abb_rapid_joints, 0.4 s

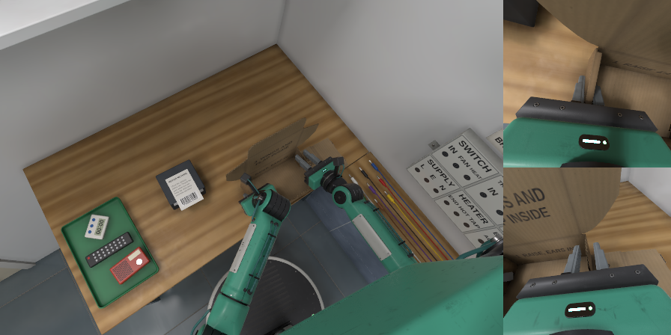R joints -21 10 0 99 40 -13 -32, 495 -281 916, 91 15 -39, 16 -99 -1, 25. L joints 5 -5 -48 84 -23 -76 60, 453 -63 872, 45 7 -89, 16 -99 1, 10. Torso joints 905. Camera 241 116 1839, 29 -22 -93, -42 -90 8
T_ROB_R: MoveAbsJ [-20.8,10.3,-0.4,99.5,40.3,-13.3,-32.1], vmax, fine, tool0;
T_ROB_R: g_MoveTo 25.5;
T_ROB_L: MoveAbsJ [4.6,-5.1,-48.2,84.1,-23.1,-76.5,60.4], vmax, fine, tool0;
T_ROB_L: g_MoveTo 10.0;
Set_torso [904.9];

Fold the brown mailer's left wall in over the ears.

T_ROB_R: MoveAbsJ [-22.0,10.3,6.3,110.3,38.5,-37.8,-24.7], vmax, fine, tool0;
T_ROB_L: MoveAbsJ [4.1,-4.9,-48.3,85.1,-24.4,-77.4,61.0], vmax, fine, tool0;
T_ROB_L: g_MoveTo 8.6;
Set_torso [903.6];
